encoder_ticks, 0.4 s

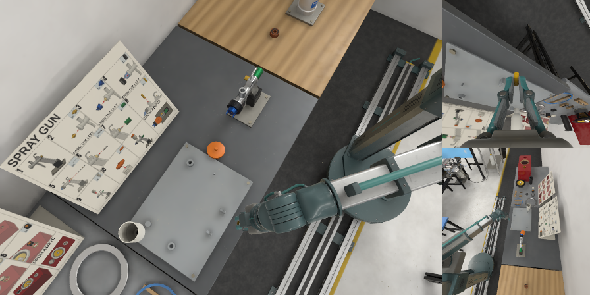R joints 42 84 102 102 -4 -64 12, 588 -506 55, 21 -28 -94, 80 61 0, 10. Torso joints 655. Base. Camera 653 -533 856, -27 -16 -95, -51 86 0
2527,3003,102,102,1999,1319,2181,10,655,0,0,2048

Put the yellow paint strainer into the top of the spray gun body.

2592,3093,92,92,2026,1230,2163,8,655,0,0,2048
